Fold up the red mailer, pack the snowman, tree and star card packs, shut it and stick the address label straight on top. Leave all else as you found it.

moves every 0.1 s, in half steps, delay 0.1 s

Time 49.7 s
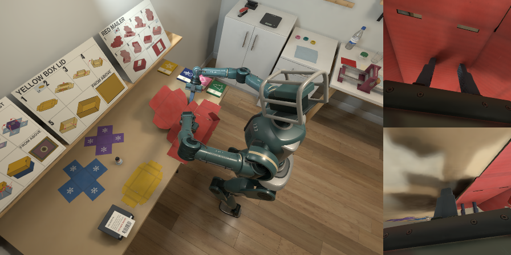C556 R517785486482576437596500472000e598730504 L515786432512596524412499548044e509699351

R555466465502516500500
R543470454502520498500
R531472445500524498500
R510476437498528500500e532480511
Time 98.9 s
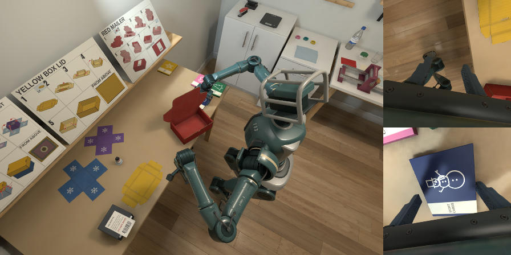C556 R533785493485599508586517452110e610714511 L505747338500600500448500585060e541710274

R493510503493500486500
R496510501493500486500
R498508502492500488500
R500504500495500493500
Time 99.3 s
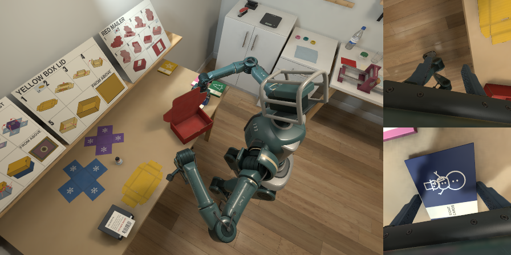C556 R532787494496600502587504451110e604715509 L505747338500600500448500585060e541711274

R500502500
hold
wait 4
R502502500
hold
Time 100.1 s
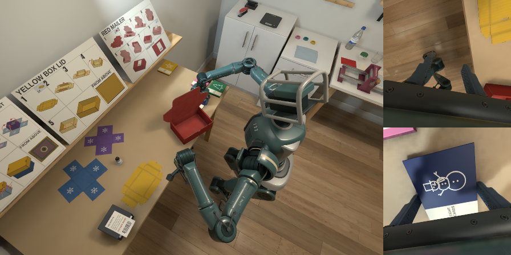C556 R532788494500600500587501451109e603715508 L505747338500600500448500585060e541711274

hold
hold
R500500500498500498496
hold
R500500500500500500496
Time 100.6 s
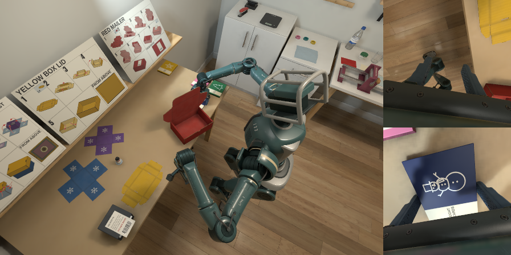C556 R532788494500600500587500451108e603716508 L505747338500600500448500585060e541711274

R500500500
R500500500500500500496
hold
R500500500500500500506
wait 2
R500474500
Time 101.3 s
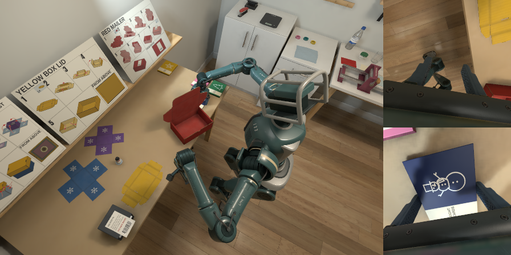C556 R532788494500600500587500451106e603716508 L505747338500600500448500585060e541711274

R500446498
R505420497
R514408493
R530406484
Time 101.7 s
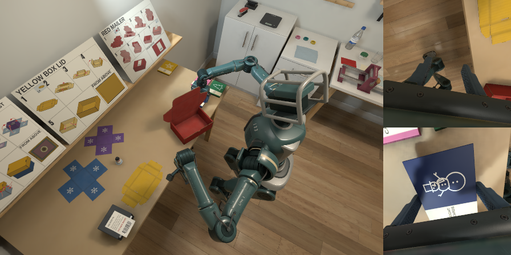C556 R532778494500600500587500451106e604711509 L505747338500600500448500585060e541711274

R548414480
R558426499
R558440525e562474518
R544464561e552484514
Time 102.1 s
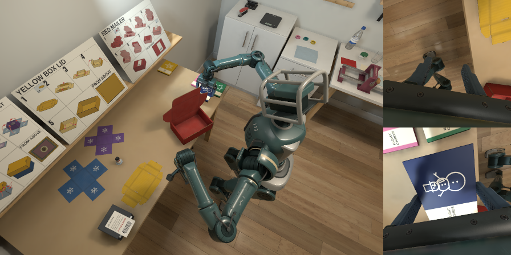C556 R541760491500600500587501451106e613704512 L505747338500600500448500585060e541711274

R525484579
R498498538
R477504476
R457508425
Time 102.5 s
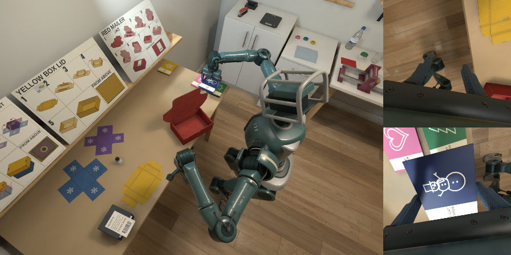C556 R546755502500600499587500451106e618702513 L505747339500600500448500585060e541711274

R447508400
R443510389
R443510387
R445510387e420494453
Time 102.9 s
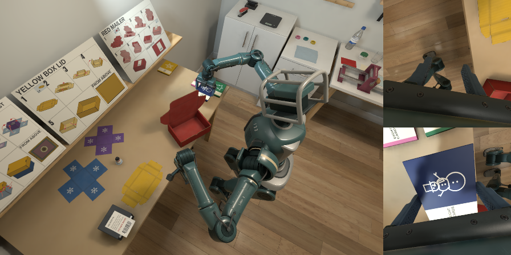C556 R536757484500600500587500451106e606702509 L505747338500600500448500585060e541711274

R445508389e420490445
R445508389
R445508389
R445508389
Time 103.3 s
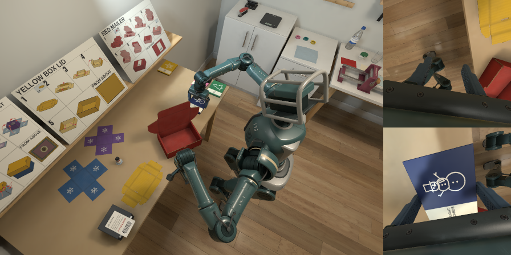C556 R524759460501600500587499451106e589701497 L505747338500600500448500585060e541710274

R449508396
R469506436
R489502477
R500498500500500502500
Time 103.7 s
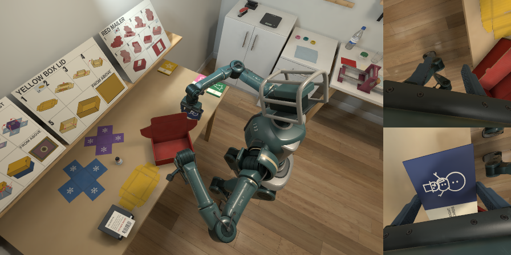C556 R514761440501600500587499451106e576702482 L505747338500600500448500585060e541710274

R500498502
hold
hold
R511498523 L478510534500508500485
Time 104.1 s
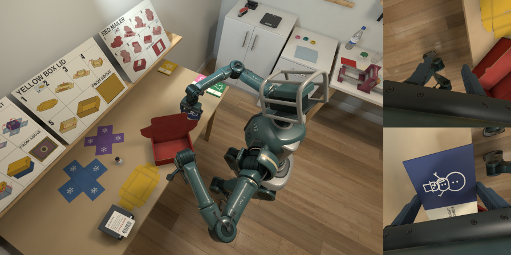C556 R514761440500600500587500451106e576702482 L505747338500600500448500585060e541710274

R522498546 L456522566500518500500
R527498561 L447526582498522498500e439432562
R531498562 L447526582500520500500e439446570
R542496569 L445524580502520500500e440466577
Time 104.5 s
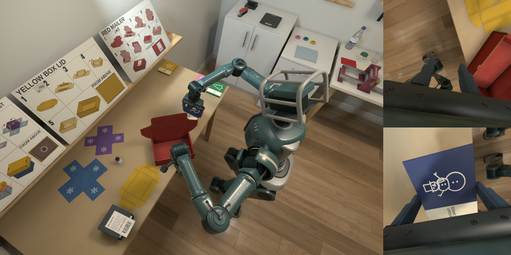C556 R519760450500600500587500451106e583702491 L496751351500600499458501591045e529698287

R551496581 L447528580502520500500
R558498589 L449530581502520500500
R560498587 L453536573502518500500
R561498585 L469548548500512500500
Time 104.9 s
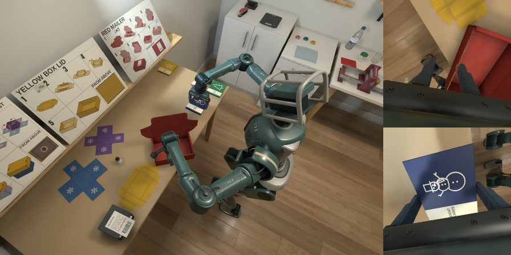C556 R530760467499600500587500451106e598702504 L485757368500600500471500596045e518695303

R558496587e579498542 L485558523500506502500
R558496587e578498536 L496556507502502502500
R559496585e579504532 L500550502
R559498585e574506525 L500548500
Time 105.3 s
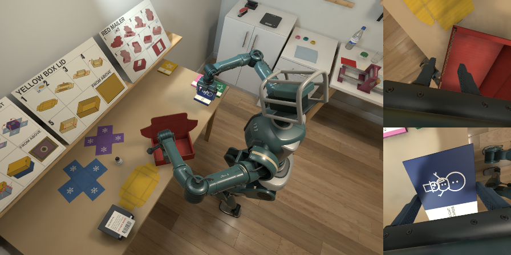C556 R541759483499600500587500451106e611702511 L482768373500600500475500597045e516698307

R555498582 L500544500
R536498551 L500528498
R513498517 L500508500
hold
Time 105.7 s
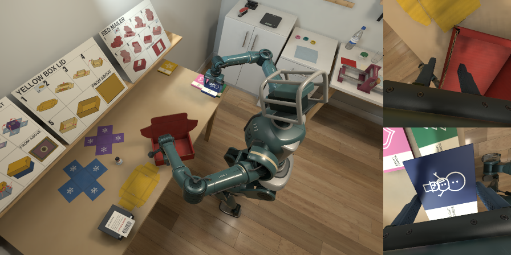C556 R552759498499600499587500451106e625704515 L482776373500600500475500597045e515701308

hold
L500500500
hold
L500500500500500500496
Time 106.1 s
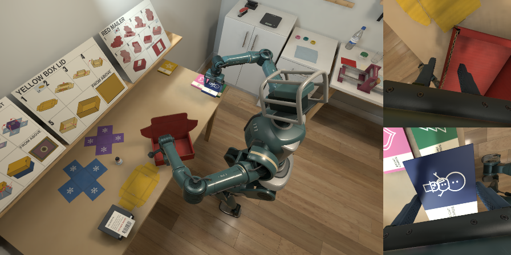C556 R552759498500600500587500451106e625704515 L482776373500600500475500597045e515701308

hold
L500500500500500500496
hold
L500500500500500500496
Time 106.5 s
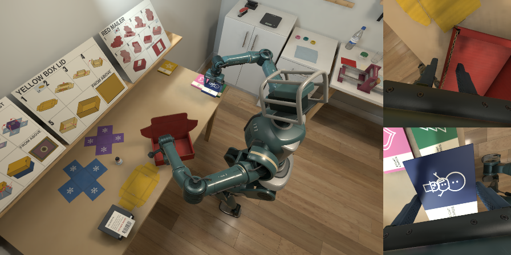C556 R552759498500600500587500451106e625704515 L482776373500600500475500597037e515701308

hold
L500500500500500500496
hold
L500500500500500500496
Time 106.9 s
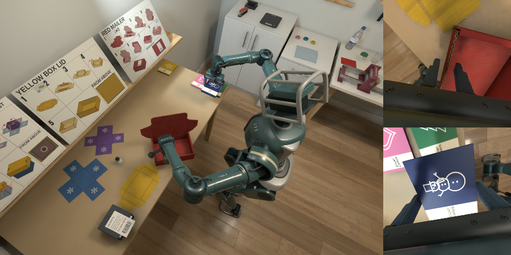C556 R552759498500600500587500451106e625704515 L482776373500600500475500597029e515701308

hold
L500500500500500500496
hold
L500500500500500500496
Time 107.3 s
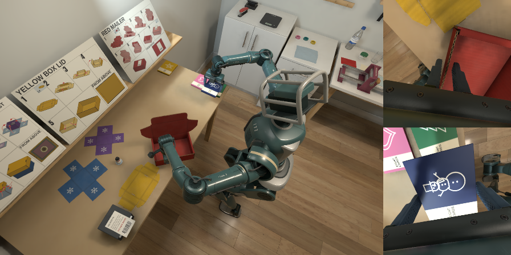C556 R552759498500600500587500451106e625704515 L482776373500600500475500597021e515701308

hold
L500500500500500500496
hold
L500500500500500500496
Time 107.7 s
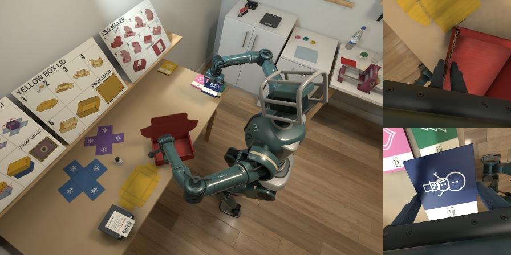C556 R552759498500600500587500451106e625704515 L482776373500600500475500597013e515701308

hold
L500500500500500500497
hold
L500500500500500500497
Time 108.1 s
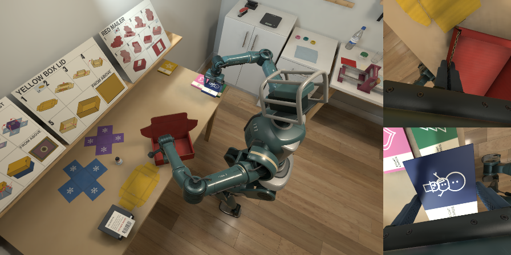C556 R552759498500600500587500451106e625704515 L482776373500600500475500597003e515701308

hold
hold
L500500500500500500506
hold
hold
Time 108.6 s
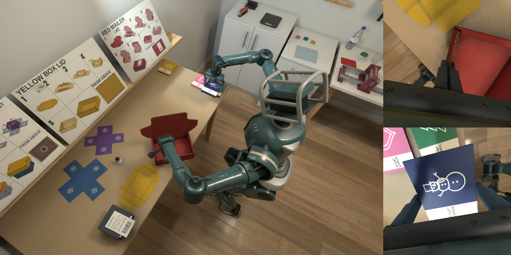C556 R552759498500600500587500451106e625704515 L482776373500600500475500597002e515701308

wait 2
L503500503500498500500
L512500509500494500500
L519500517498492500500
L521500523498488500500e494490519
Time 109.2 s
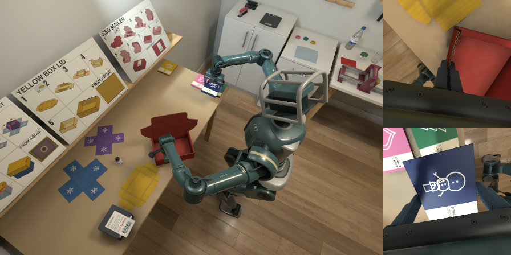C556 R552759498500600500587500451106e625704515 L483776374500600500473499596003e515701308

L524500530500484500500e493488521
L531500538500482500500e492488525
L537500547500478500500
L543500557500474500500
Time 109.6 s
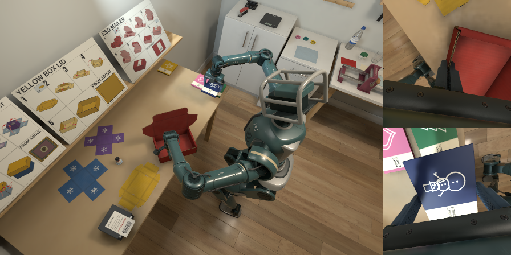C556 R552759498500600500587500451106e625703515 L488776380500600500463500593003e513699312

L547500564500470500500
L554500571500466500500
L555498576500466502500e491484570
L556498580502466502500e493482576
